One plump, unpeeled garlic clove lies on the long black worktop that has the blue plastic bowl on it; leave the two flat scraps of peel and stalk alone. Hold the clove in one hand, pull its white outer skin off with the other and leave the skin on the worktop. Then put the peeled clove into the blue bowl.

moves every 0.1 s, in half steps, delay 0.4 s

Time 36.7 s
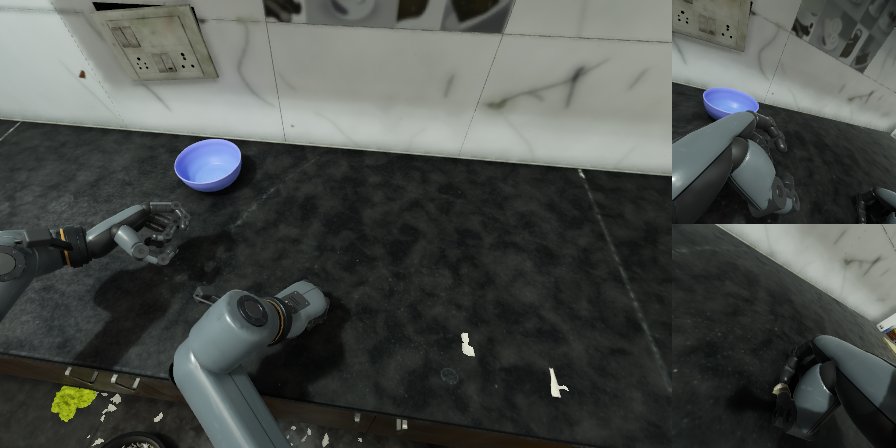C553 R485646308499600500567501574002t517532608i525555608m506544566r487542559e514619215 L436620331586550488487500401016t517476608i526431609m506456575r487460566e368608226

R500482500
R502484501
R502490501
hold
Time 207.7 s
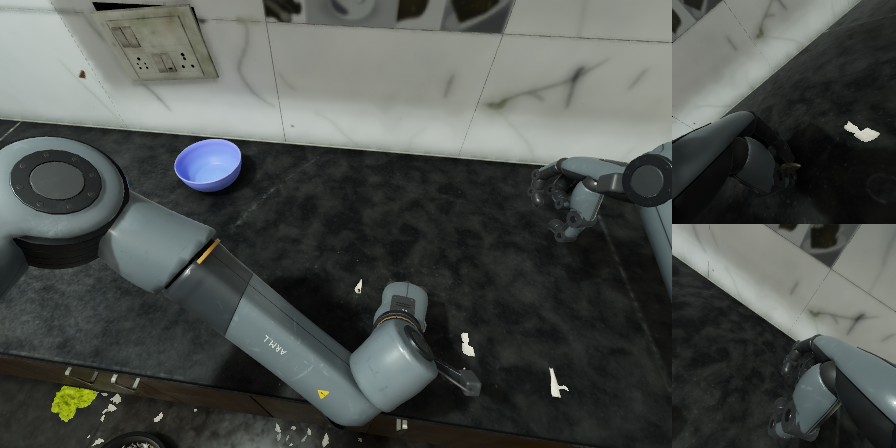C553 R579598328485599497504504600017t517523607i526570609m506544575r487540567e580584223 L530642304506599508476510403000t517464624i524442625m506456575r487459567e443554296

hold
Li500503499m500500497r500500497
Lm500500497r500500497
hold
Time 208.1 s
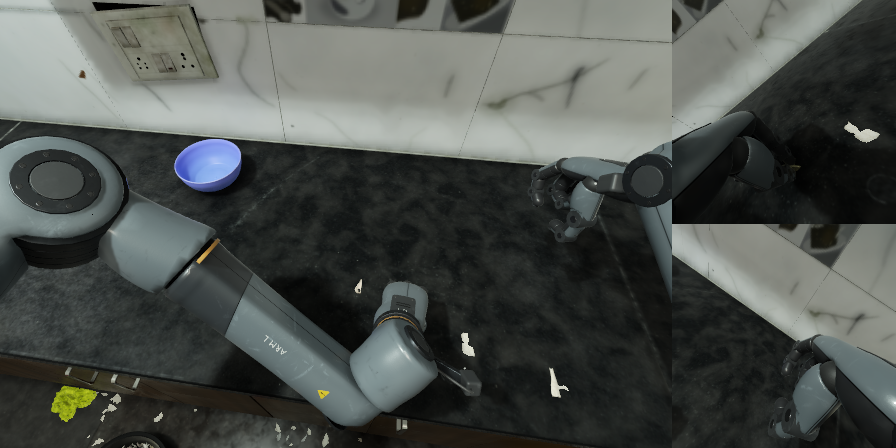C553 R579598328485599497504504600017t517523607i526570609m506544575r487540567e580584223 L530642304506599508476510403000t516462624i524446625m506456575r487459566e443554296

hold
hold
hold
hold
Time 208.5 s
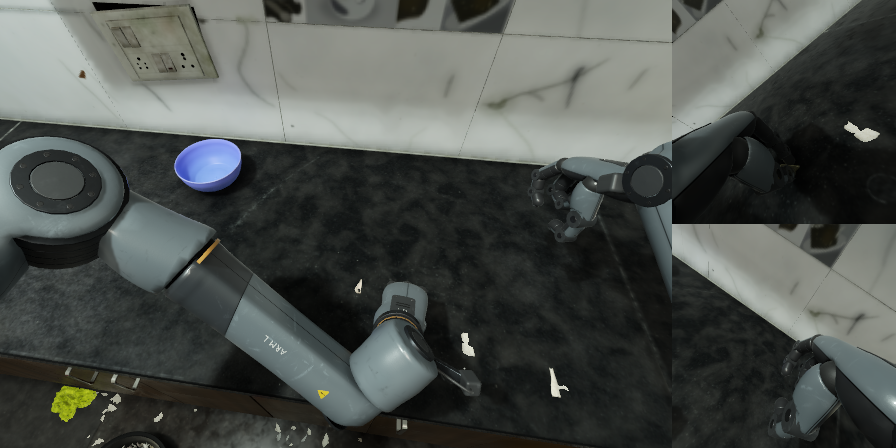C553 R579598328485599497504504600017t517523607i526570609m506544575r487540567e580584223 L530642304506599508476510403000t517462623i524446625m506456570r487459562e443554296

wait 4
L500486500
L500474500
L498480499
hold
hold
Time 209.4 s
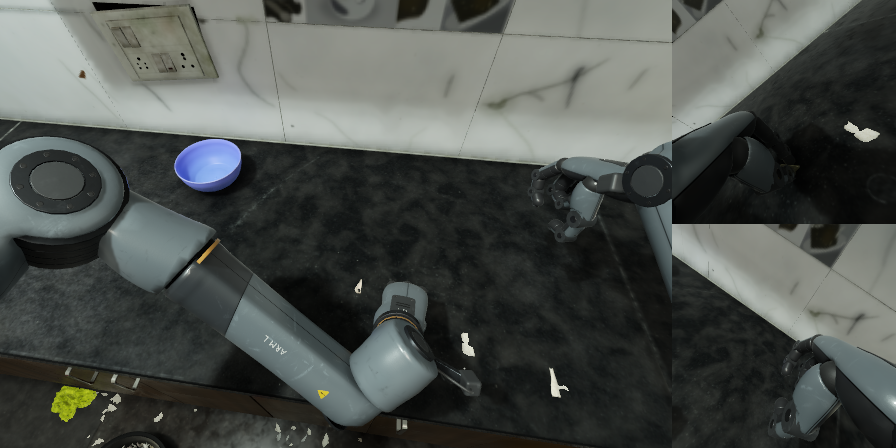C553 R579598328485599497504504600017t517523607i526570609m506544575r487540567e580584223 L530642304506599508476510403000t517462623i524446625m506456570r487459562e443554296

hold
L491480509500498500500
L479458518500496500500
L466440529500494500500e463456521
L454434536499494502500e453448522
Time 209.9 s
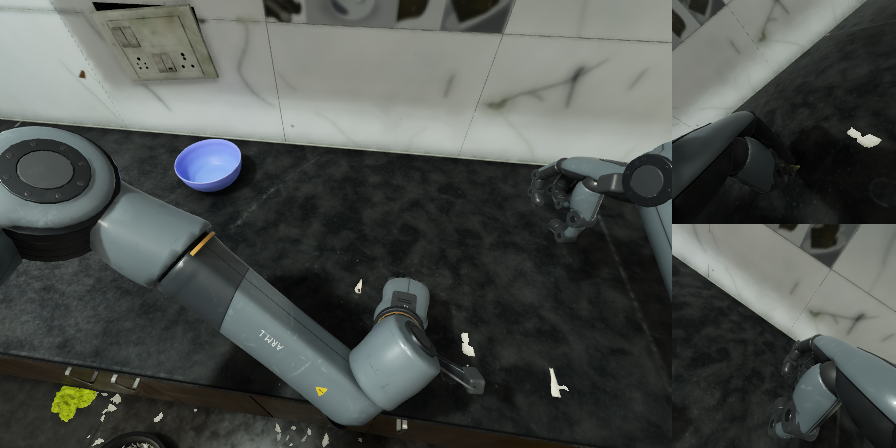C553 R579598328485599497504504600017t517523607i526570609m506544575r487540567e580584223 L530639304506599508476510403000t517462623i524446625m506456570r487459562e442552297

Re499500502 L445438545499494502500e442450522
L439448551499494502500e435460518
L435460555499494502500e432464515
L431468558499494502500e432470510
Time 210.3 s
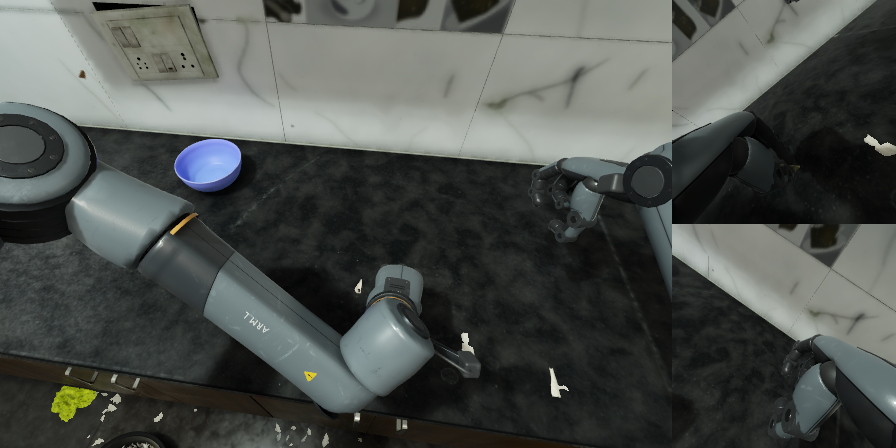C553 R579598328485599497504504600017t517523607i526570609m506544575r487540567e580584223 L526631307506599509478510403000t517462623i524446625m506456570r487459562e437546300

L430478559499494502500e430474507
L427486560499494502500e432482503
L427492560499494502500e438486500
L427496560499494502500e437486497
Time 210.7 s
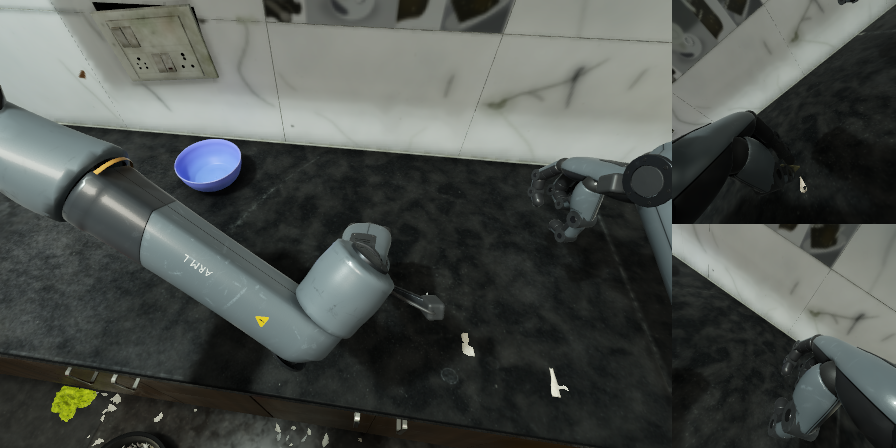C553 R579598328485599497504504600017t517523607i526570609m506544575r487540567e580585223 L513619318505600508483509402000t517462623i524446625m506456570r487459562e423537304

L426500562499494502500e441492495
L426502562499494502500e440492492
L428504563499494502500e448496491
L428504563500494500500e449498490
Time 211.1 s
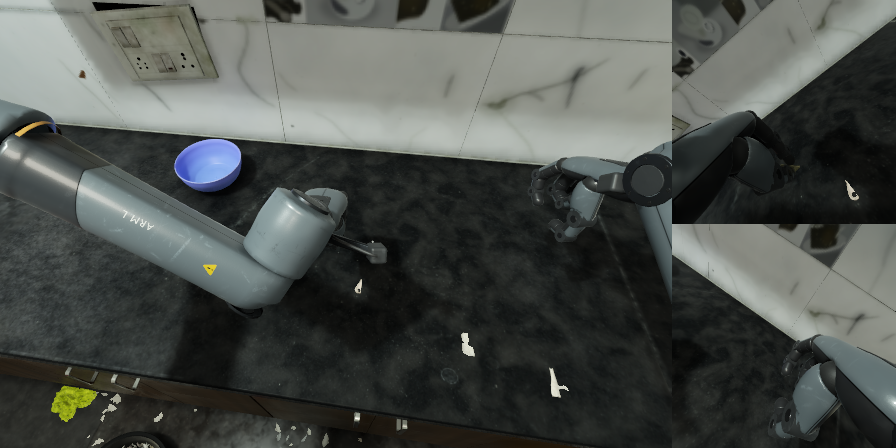C553 R579598328485599497504504600017t517523607i526570609m506544575r487540567e580584223 L497616331503600508487508401000t517462623i524446625m506456570r487459562e408533305

L428504563500494500500e456498489
L429506561499494502500e458498488
L430504564e463500488
L430504564500496500500e467500489
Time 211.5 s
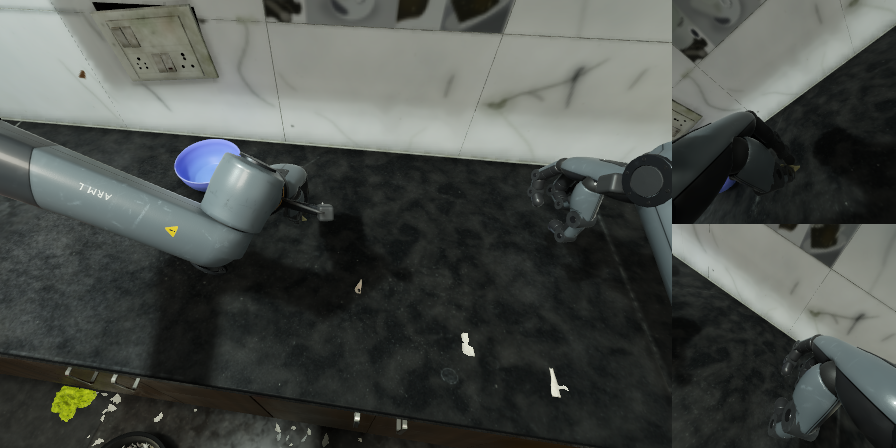C553 R579598328485599497504504600017t517523607i526570609m506544575r487540567e580584223 L481616345502600507491507401000t517462623i524446625m506456570r487459562e396531303

L429502566500494500500e475498491
L430502564500494500500
L432502565499496502500
L432504565499496502500
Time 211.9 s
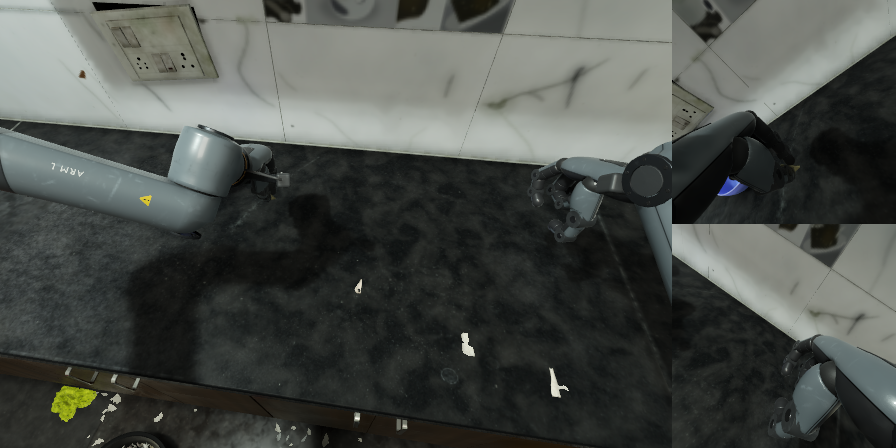C553 R579598328485599497504504600017t517523607i526570609m506544575r487540567e580585223 L466617358501600506495506400000t517462623i524446625m506456570r487459562e387531301

L432504565502494501500
L432502565502494501500e495502497
L432500565500496500500e502502501
L435500562500496500500e503506502
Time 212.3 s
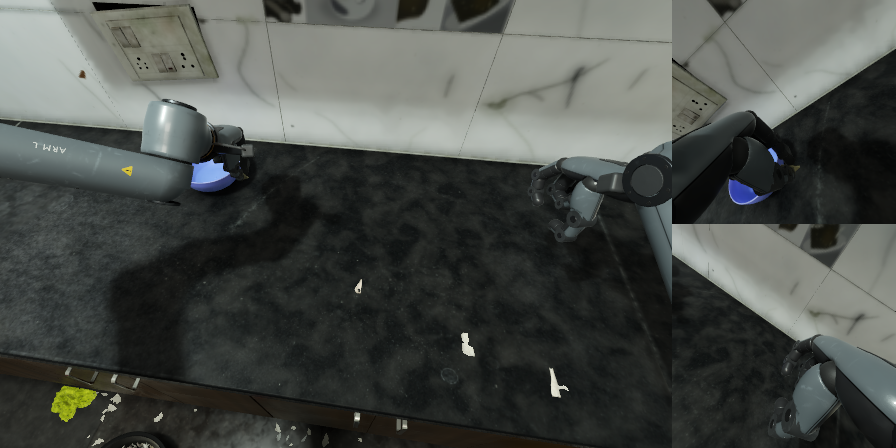C553 R579598328485599497504504600017t517523607i526570609m506544575r487540567e580584223 L451618373501600505499505400000t517462623i524446625m506456570r487459562e382531299

L450502548
L470500529502498501500
L486500513502498501500
hold
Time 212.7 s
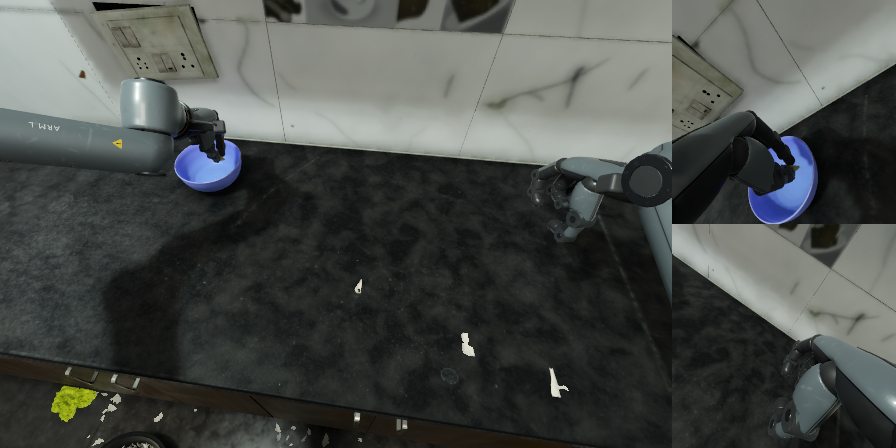C553 R579598328485599497504504600017t517523607i526570609m506544575r487540567e580585223 L436619387500600505502505400000t517462623i524446625m506456570r487459562e381533299

hold
hold
L501522498
L501546498
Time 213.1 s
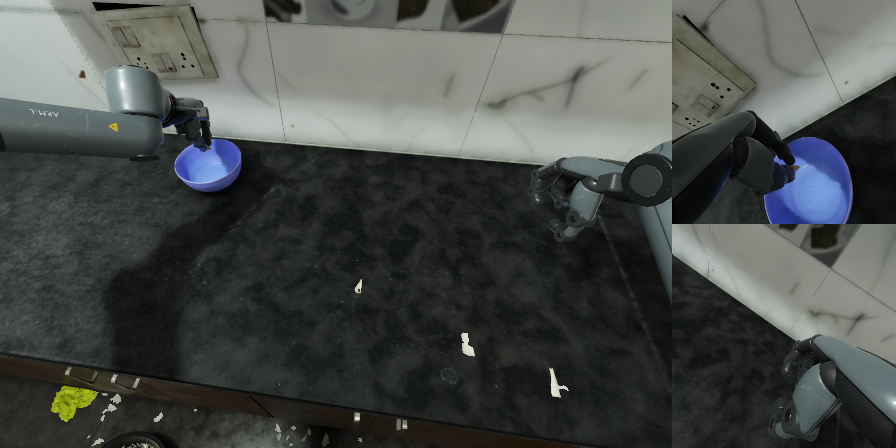C553 R579598328485599497504504600017t517523607i526570609m506544575r487540567e580584223 L428619395500600505504505400000t517462623i524446625m506456570r487459562e382534299

L501556498
L500556500500500500500
L501556498
L501550498e514526503
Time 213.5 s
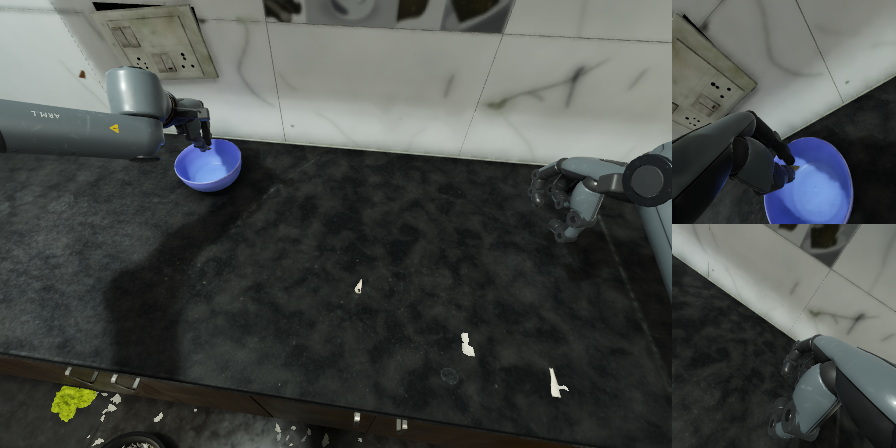C553 R579598328485599497504504600017t517523607i526570609m506544575r487540567e580584223 L428621394500600506504506400000t517462623i524446625m506456570r487459562e382535299

L501530498e511512504
Le502508501
L498500499
hold
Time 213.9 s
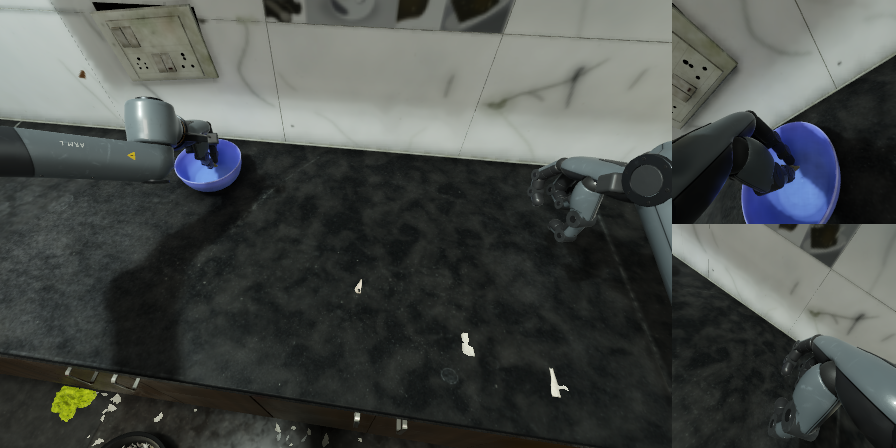C553 R579598328485599497504504600017t517523607i526570609m506544575r487540567e580584223 L428633394500600505504505400000t517462623i524446625m506456570r487459562e384544301

hold
L500502500
L500506500
L500508500
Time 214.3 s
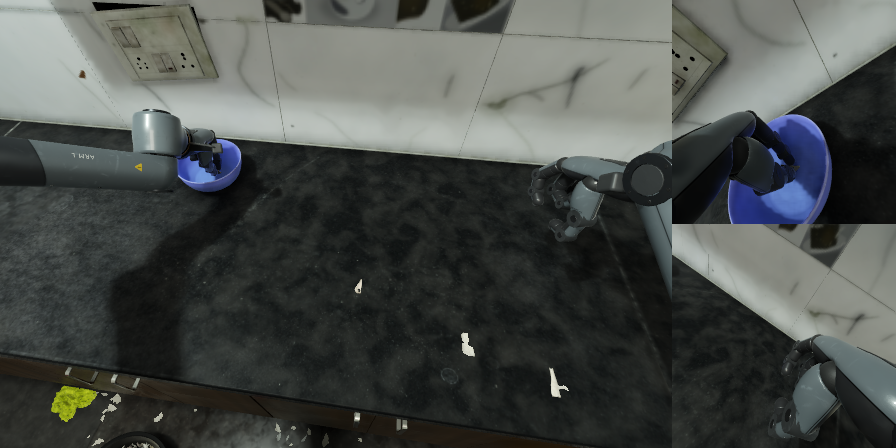C553 R579598328485599497504504600017t517523607i526570609m506544575r487540567e580584223 L429637394500600505504505400000t517462623i524446625m506456570r487459562e385546301

L498508499
L498508499
L500508500
L500508500
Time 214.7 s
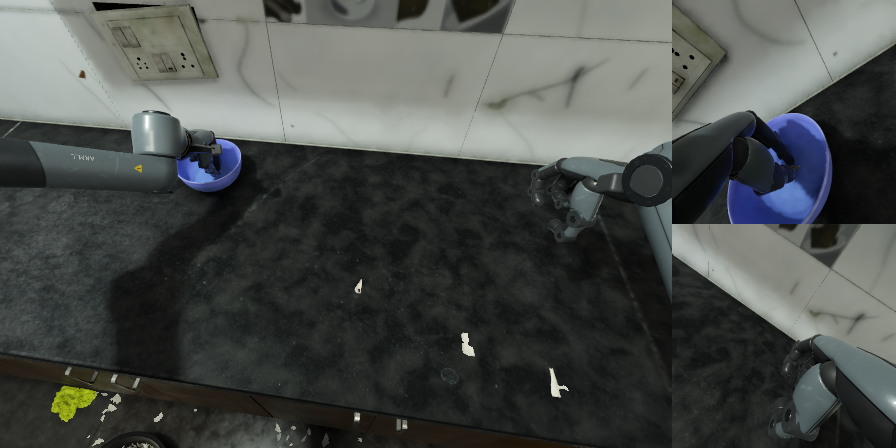C553 R579598328485599497504504600017t517523607i526570609m506544575r487540567e580584223 L428638394500600505504505400000t517462623i524446625m506456570r487459562e385546301

L500508500
L498508499
L498508499
L500508500
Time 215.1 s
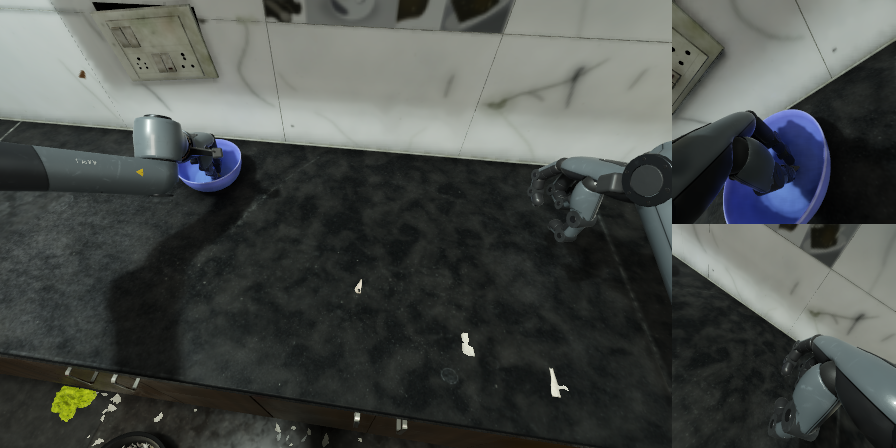C553 R579598328485599497504504600017t517523607i526570609m506544575r487540567e580584223 L428640394500600505504505400000t517462623i524446625m506456570r487459562e385547301

L500500500t502498500i500504498m500500499
hold
hold
hold
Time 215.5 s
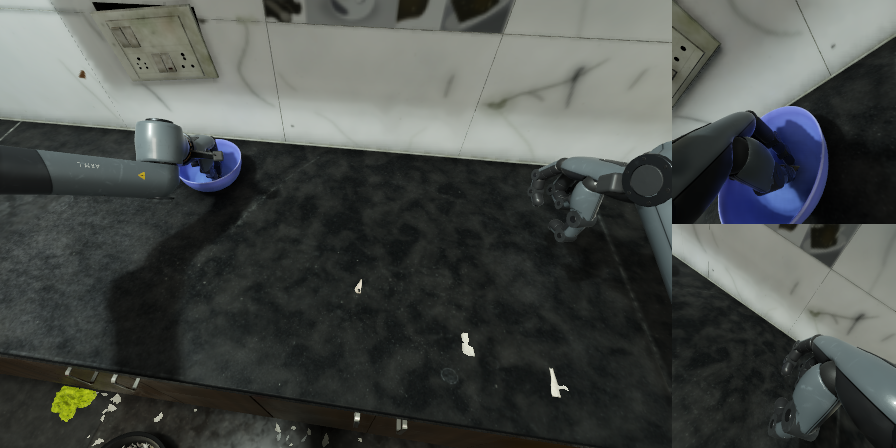C553 R579598328485599497504504600017t517523607i526570609m506544575r487540567e580584223 L428641394500600506504506400000t517461623i524446625m506456570r487459562e386549301

hold
hold
L500500500t501497499i500502499
L500498500t500499500i500501500
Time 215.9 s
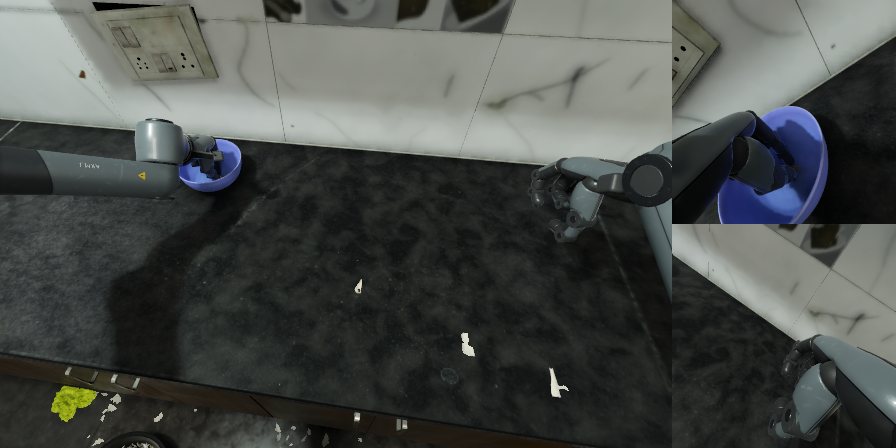C553 R579598328485599497504504600017t517523607i526570609m506544575r487540567e580584223 L428641394500600505504505400000t517463624i524446624m506456569r487459562e386549301

Lt500501500i500499500
Lt500502500i500499500
Lt500502500i500498500
Lt500503500i500498500
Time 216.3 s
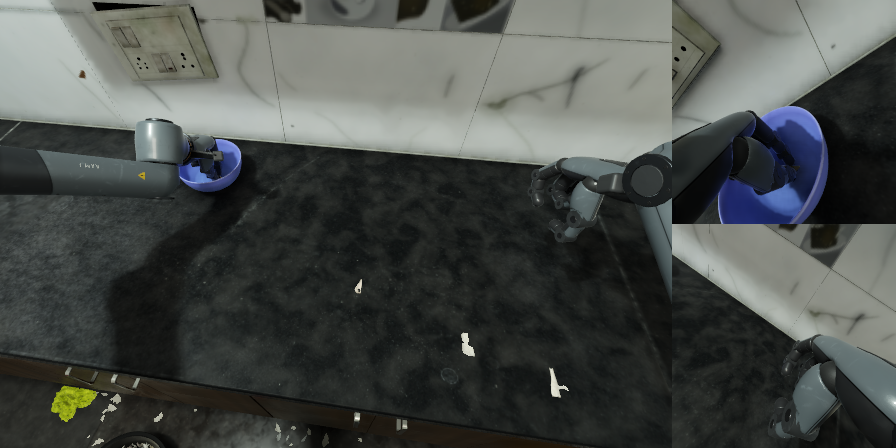C553 R579598328485599497504504600017t517523607i526570609m506544575r487540567e580584223 L428641394500600505504505400000t517462624i524446624m506456569r487459562e386549301

Lt500505500i500495500m500500502r500500501
Li500495500m500500504r500500503
Lm500500504r500500504
L500488500t500504500i500495501m500500503
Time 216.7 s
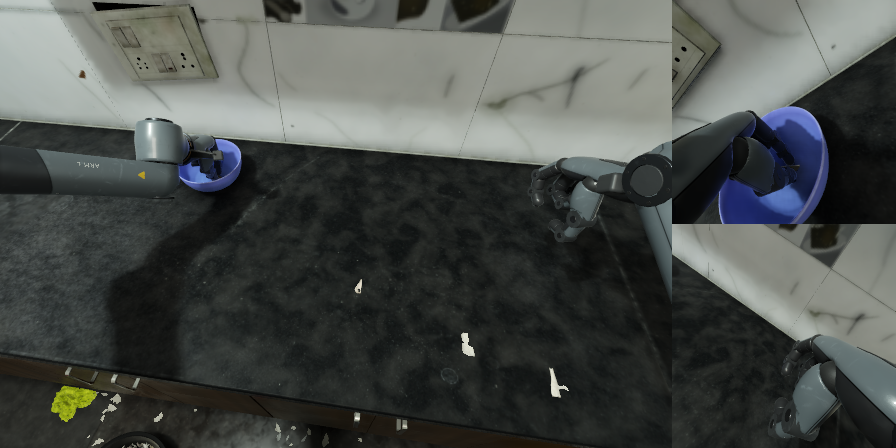C553 R579598328485599497504504600017t517523607i526570609m506544575r487540567e580584223 L428641394500600505504505400000t517464624i524445624m506456569r487459562e386549301

L500464500t500508500i501491501m500500502r500500502
L501436498i501492500
L498416495m500500501
L498408487e476432486
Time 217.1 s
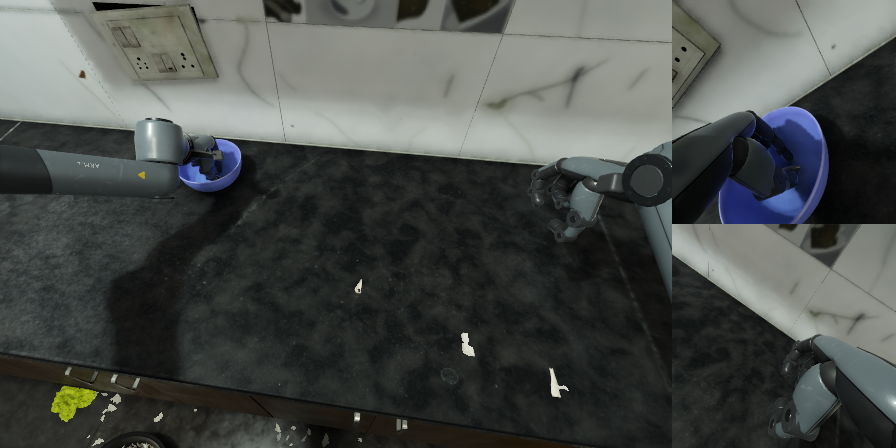C553 R579598328485599497504504600017t517523607i526570609m506544575r487540567e580584223 L428641394500600505504505400005t517469624i525440624m506456572r487460564e386549301

L495406481
L485414473
L471422461
L457434451
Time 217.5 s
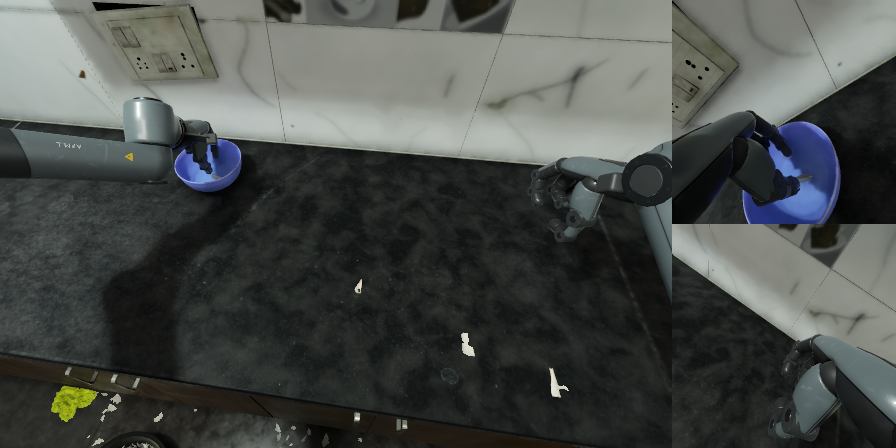C553 R579598328485599497504504600017t517523607i526570609m506544575r487540567e580584223 L428629394500600506504506400016t517476624i526431625m506456574r487460566e382541300

L446444445
L440456439e437466440
L435468436e439472434
L432474437e440482427
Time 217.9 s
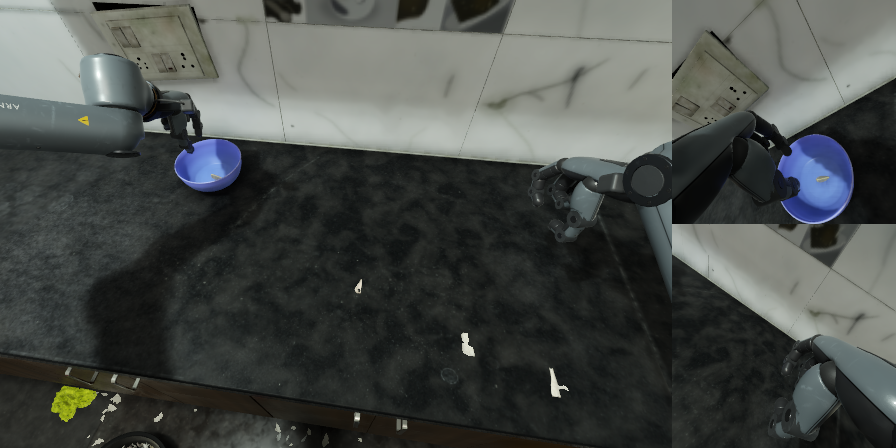C553 R579598328485599497504504600017t517523607i526570609m506544575r487540567e580584223 L425610388500600506504506400017t517477624i526430625m506456575r487460566e373528294

L432480437e444490425
L440484443
L458490460
L477496480
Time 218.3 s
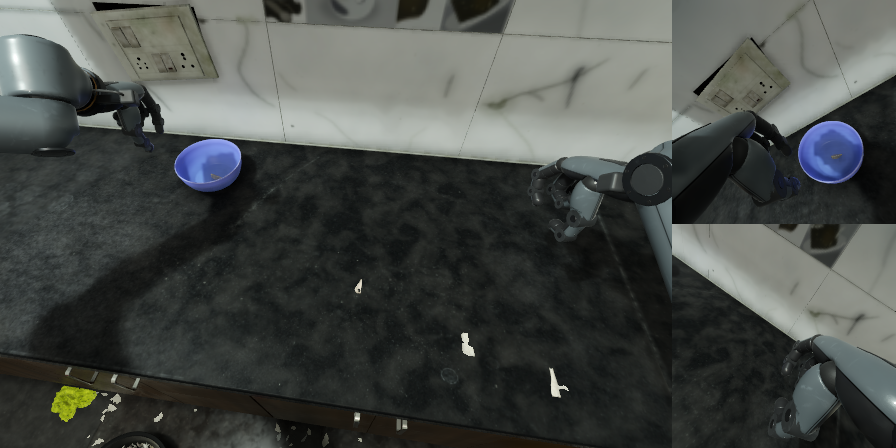C553 R579598328485599497504504600017t517523607i526570609m506544575r487540567e580584223 L412600375500600506504506400017t517477624i526430625m506456575r487460566e359521281

L492500493
hold
hold
hold
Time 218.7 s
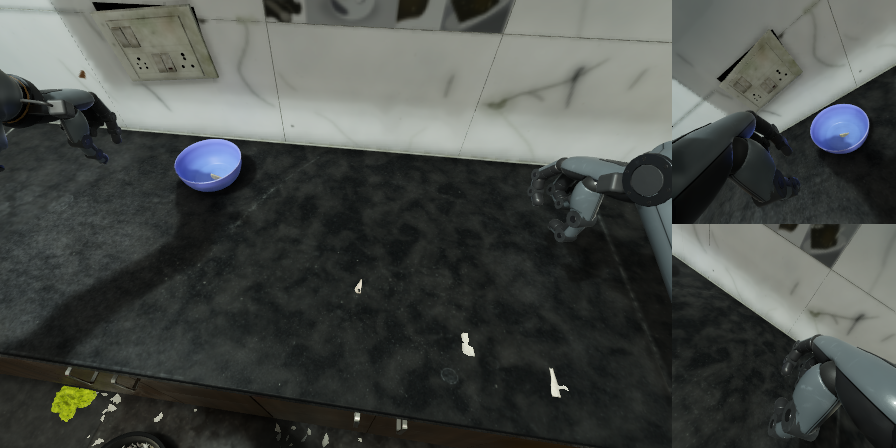C553 R578598328485599497504504600017t517523607i526570609m506544575r487540567e580584223 L400596363500600506504506400017t517477624i526430625m506456575r487460566e349520266

hold
hold
L497500501
hold
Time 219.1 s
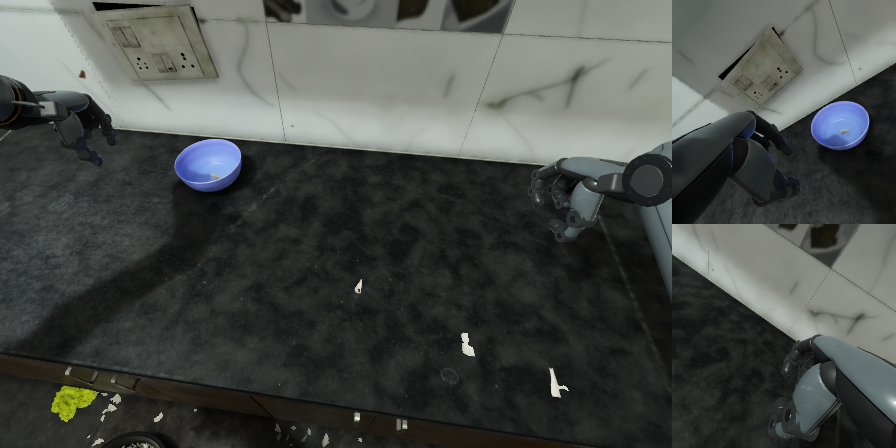C553 R579598328485599497504504600017t517523607i526570609m506544575r487540567e580584222 L399596363500600505504505400017t517477624i526430625m506456575r487460566e349520265

hold
hold
hold
hold
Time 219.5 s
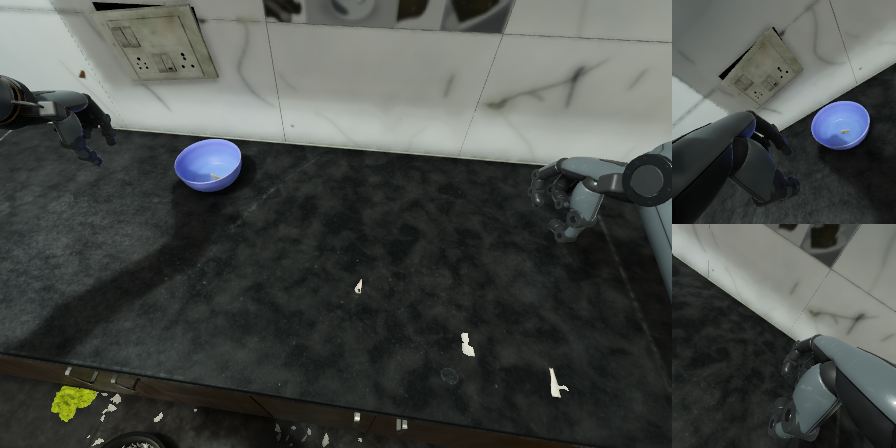C553 R579598328485599497504504600017t517523607i526570609m506544575r487540567e580584222 L399596363500600505504505400017t517477624i526430625m506456575r487460566e349520265

hold
hold
hold
hold
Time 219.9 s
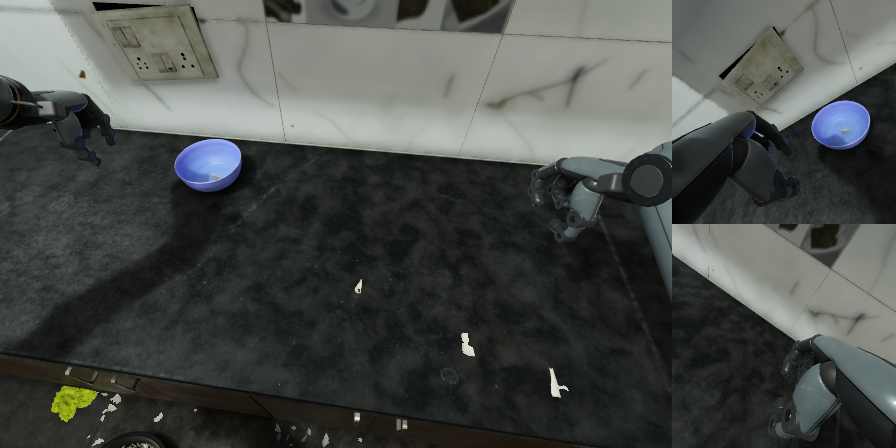C553 R579598328485599497504504600017t517523607i526570609m506544575r487540567e580584222 L399596363500600505504505400017t517477624i526430625m506456575r487460566e349520265

hold
hold
hold
hold
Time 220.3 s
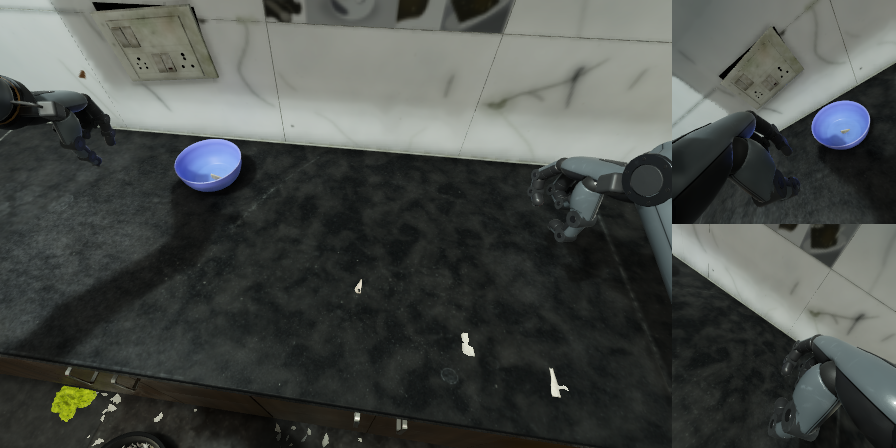C553 R579598328485599497504504600017t517523607i526570609m506544575r487540567e580584222 L399596363500600505504505400017t517477624i526430625m506456575r487460566e349520265

done
